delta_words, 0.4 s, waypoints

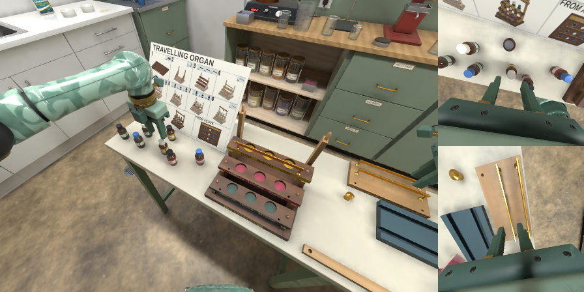R 563 434 243, 0 100 1, 51 0 86, 26. L -204 410 404, 0 100 0, 88 0 -48, 42. Base. Head 0 50. Camera 519, 0 77 64, 100 0 0

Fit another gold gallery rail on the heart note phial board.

R left 1 down 42 away 1 tipnear 1 cw 1 L right 0 B500500500
